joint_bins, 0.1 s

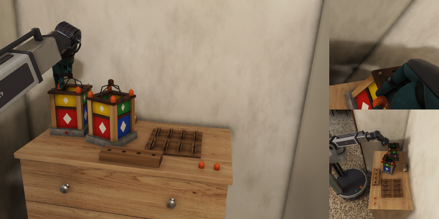R joints 24 110 92 29 -85 -48, 632 -156 1184, 0 1 -100, 88 47 0, 13, tips 14 33 122, 23 61 123, 6 62 123, -8 29 64, -17 31 56. Torso joints 693. Base. Camera -540 -489 1492, 94 -6 -33, -5 -100 3

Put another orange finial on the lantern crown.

122 126 140 129 128 126 0 128 128 128 128 128 128 128 128 128 128 128 128 128 128 128 128 128 128 128
